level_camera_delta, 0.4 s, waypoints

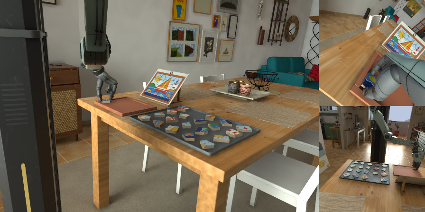R -290 338 1302, -6 100 -7, 68 9 72, 29, tips 21 23 149, 20 88 150, 8 54 76, -13 52 67. Base. Camera 371, 1 27 96, 100 -5 0

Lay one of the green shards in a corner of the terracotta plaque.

R500500500500500500501t500499500i500501500m500500500r500500500 B500500500
